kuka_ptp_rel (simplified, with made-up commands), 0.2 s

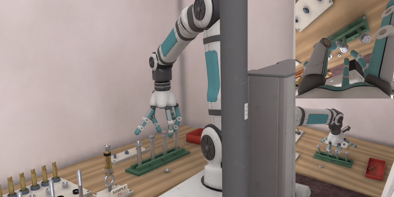R joints 27 1 119 0 60 151, 428 -190 938, 0 0 -100, -100 -3 0, 47, tips 0 -24 146, 113 -37 129, 15 20 147, -21 40 152, -112 -36 130. Torso joints 537. Camera -417 850 1337, 65 -73 -20, -76 -65 -5

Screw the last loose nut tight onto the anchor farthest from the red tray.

PTP_REL {A1 -0.66, A2 -2.06, A3 1.08, A4 -0.08, A5 1.04, A6 -10.79}
GRIP(33.5)
SET_ring({ring_x 4.5, ring_y -13.0, ring_z -3.3})
